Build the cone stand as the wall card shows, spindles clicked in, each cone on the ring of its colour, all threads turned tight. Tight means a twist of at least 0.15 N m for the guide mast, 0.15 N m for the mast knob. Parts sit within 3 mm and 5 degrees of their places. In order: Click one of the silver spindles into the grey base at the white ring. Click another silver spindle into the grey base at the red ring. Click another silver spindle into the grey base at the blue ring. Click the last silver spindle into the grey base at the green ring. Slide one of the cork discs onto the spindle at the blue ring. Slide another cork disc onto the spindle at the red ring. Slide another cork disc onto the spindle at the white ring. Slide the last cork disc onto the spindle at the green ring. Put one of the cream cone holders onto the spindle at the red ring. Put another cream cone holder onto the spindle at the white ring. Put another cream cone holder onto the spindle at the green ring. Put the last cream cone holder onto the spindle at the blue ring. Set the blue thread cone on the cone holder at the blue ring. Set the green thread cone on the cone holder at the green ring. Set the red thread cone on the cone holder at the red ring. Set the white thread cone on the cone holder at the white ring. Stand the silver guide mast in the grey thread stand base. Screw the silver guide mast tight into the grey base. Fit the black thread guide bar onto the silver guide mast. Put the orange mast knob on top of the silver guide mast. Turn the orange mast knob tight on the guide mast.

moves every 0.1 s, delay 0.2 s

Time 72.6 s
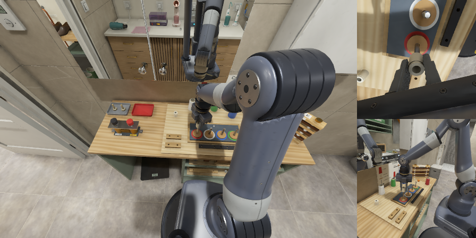C554 R529651349500600500545500411025e540535288

hold
hold
R502499499
hold
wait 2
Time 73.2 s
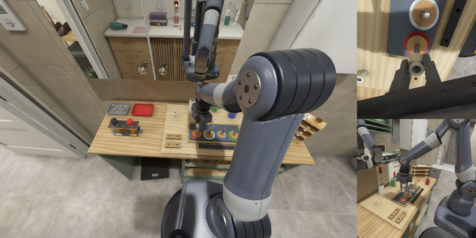C554 R529651349500600500545500411025e540535288

R500503499
R500507499
R500508499
R501508499
R501511499
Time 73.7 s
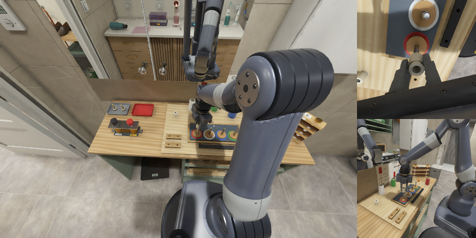C554 R529653349500600500545500411025e539535289

R501514500
R501518500
R501522499
R500523499
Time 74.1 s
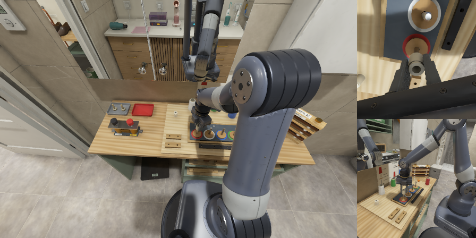C554 R529659349500600500545500411025e539538294

R500521499
R501514499
R501507499
hold
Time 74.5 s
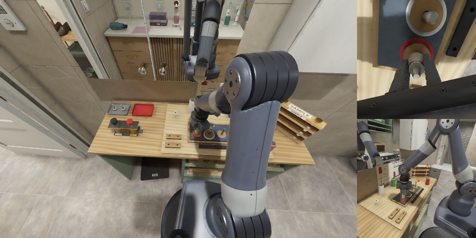C554 R529668348500600500545500411025e538541299

hold
R500500499500500500511
hold
hold
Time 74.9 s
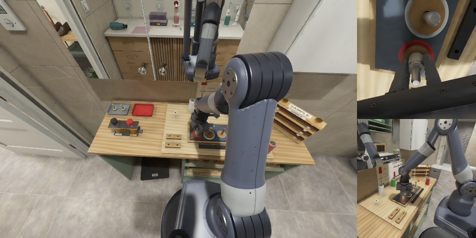C554 R529669348500600500545500411025e538542300

hold
hold
hold
R500487500
R497475499500500500504
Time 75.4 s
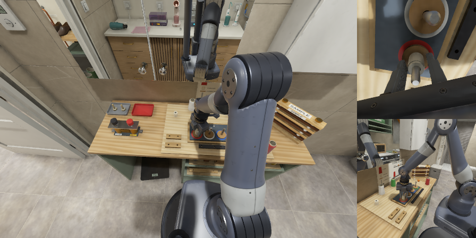C554 R529670348500600500545500411036e538542300

R487474497
R476481497500499499500
R472490508501498497500
R473500521503497494500
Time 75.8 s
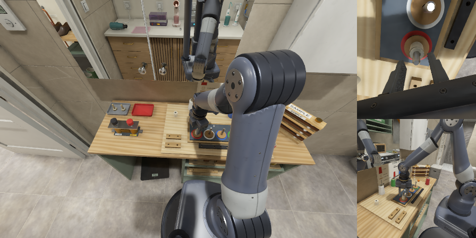C554 R523660348501600500546500411040e536538293

R477507533505492491500
R479510540507486488500
R479509543509482488500
R476507542510482488500
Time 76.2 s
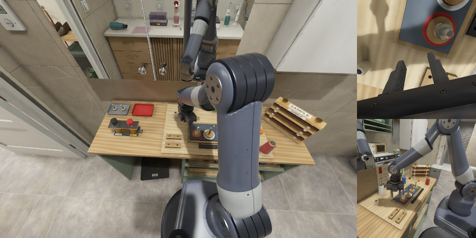C554 R512662361514599508556499417040e526544300

R473505539510486489500
R471504535510490491500
R474502527507495495500
R480501518504499497500
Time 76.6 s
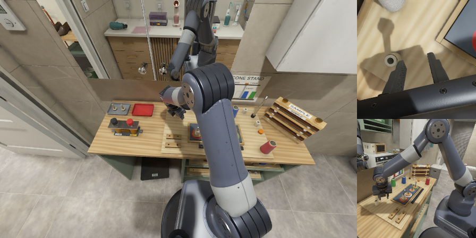C554 R502664377525594524572499430040e518552306

R489500510
hold
hold
hold
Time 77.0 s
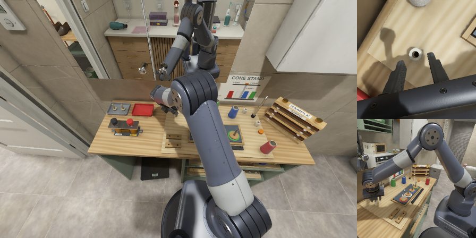C554 R495665384528591529573499432040e511559309

R502505501
R503510503
R504513504
R505514504
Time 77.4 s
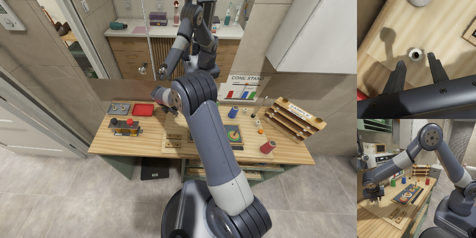C554 R495667385528591529573499432040e511560311

R506515503
R505513504
R503508502
R502504501
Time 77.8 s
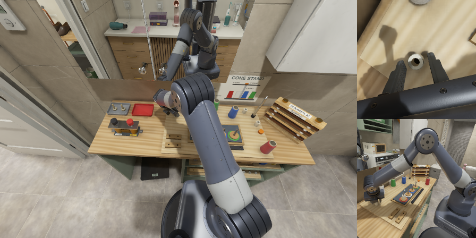C554 R497674387528591529573499432040e511564314

hold
hold
R500499499500500501479
hold
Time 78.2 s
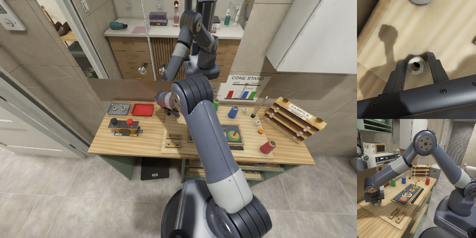C554 R498675387528591529573499432040e511565314

hold
hold
hold
hold
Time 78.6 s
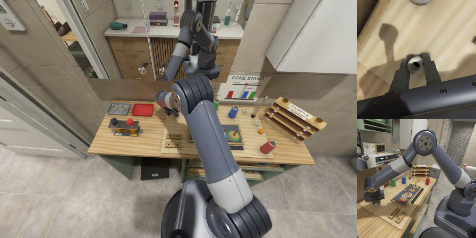C554 R498675387527592529573500432025e511565314

R504487495501502500500
R509475490501506500500
R519470479500513500500
R528472469499519500500
R534475465500523500500
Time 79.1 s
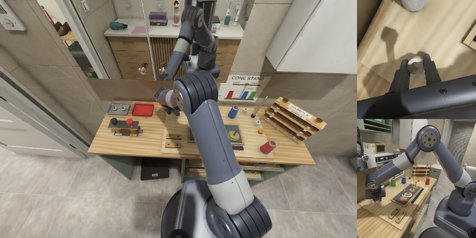C554 R502667382530591527566500425025e514558310

R539479465500526499500
R543484470499528499500
R546487475499528500500
R547488475499528500500
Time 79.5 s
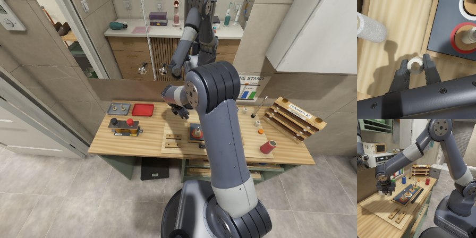C554 R518658369538591514534501406025e522548303

R546488472500527499500
R543489469500524499500
R540490467500521500500
R533493471499515500500
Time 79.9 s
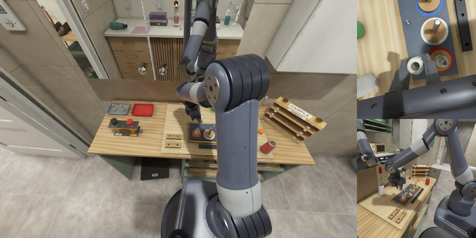C554 R535654359541591500499501400025e529544300

R524495478499509500500
R513497488500505499500
R505498495
hold
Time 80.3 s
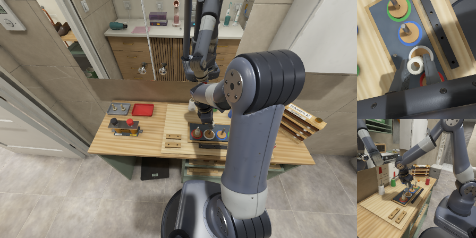C554 R548651348540591491478500402025e537538294

hold
R500504501500500501500
R500508501500500502500
R500509500
R501508499
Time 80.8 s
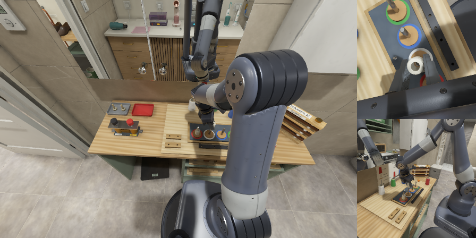C554 R548652347540591491478500403025e537538294

R501511499
R501514499
R500519499
R500521499
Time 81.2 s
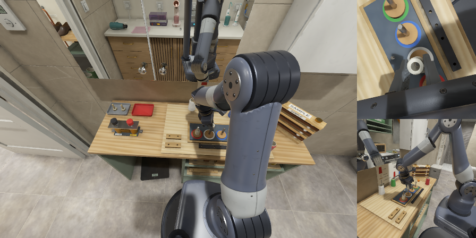C554 R548656348539592491478500403025e537540297

R500523499
R501522499
R501515500
R501507500
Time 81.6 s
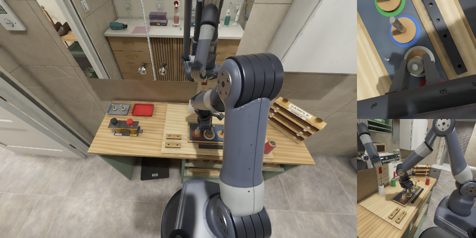C554 R548667347539592491478500403025e535545304

hold
hold
R500500499500500501511
hold
